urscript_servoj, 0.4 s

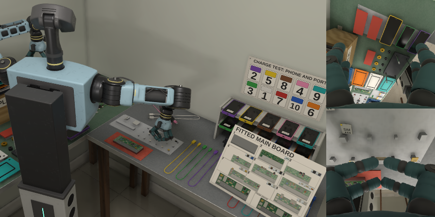R joints 77 69 -112 93 -85 67 -47, 364 -372 882, -27 10 -96, -36 -93 1, 6, tips 19 -10 110, 19 12 110, -19 8 109, -19 -8 108. L joints 116 73 -102 113 102 -98 130, 418 319 1177, 0 0 -100, 0 -100 0, 112, tips 19 66 131, 19 -66 131, -19 -66 131, -19 66 131. Torso joints 821. Base. Camera -1015 -670 1982, 83 18 -53, 25 -96 7
servoj([1.3362, 1.2041, -1.9622, 1.6225, -1.4821, 1.1734, -0.8289]) # right
rq_move(242) # right
set_thumb([0.019, -0.010, 0.110]) # right
set_index([0.019, 0.012, 0.110]) # right
set_middle([-0.019, 0.008, 0.109]) # right
set_ring([-0.019, -0.008, 0.108]) # right
servoj([2.0178, 1.2784, -1.7878, 1.9733, 1.7727, -1.7161, 2.2669]) # left
rq_move(0) # left
set_thumb([0.019, 0.066, 0.131]) # left
set_index([0.019, -0.066, 0.131]) # left
set_middle([-0.019, -0.066, 0.131]) # left
set_ring([-0.019, 0.066, 0.131]) # left
set_torso([0.821])
set_base([0.000, 0.000, 0.0000])

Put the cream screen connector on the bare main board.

servoj([1.3513, 1.1219, -2.0029, 1.9217, -1.6095, 1.1304, -0.4333]) # right
rq_move(248) # right
set_thumb([0.019, -0.010, 0.109]) # right
set_index([0.019, 0.010, 0.109]) # right
set_middle([-0.019, 0.008, 0.108]) # right
set_ring([-0.019, -0.007, 0.108]) # right
